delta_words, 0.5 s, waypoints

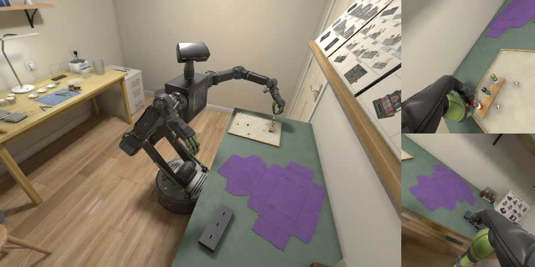R -31 584 682, 0 100 0, 89 0 -45, 96, tips 15 -12 123, 21 106 124, 4 106 125, -13 107 122, -28 104 102. L 612 725 1270, 0 100 0, -68 0 73, 8, tips 14 -34 124, 24 -56 125, 7 -57 126, -10 -42 59, -21 -40 54. Base. Camera 835, 4 60 80, 100 -6 0

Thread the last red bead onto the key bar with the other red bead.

R right 0 L down 9 tipaway 0 close 8t501494499i499502499m500503499r500500500l500500499 B500500500
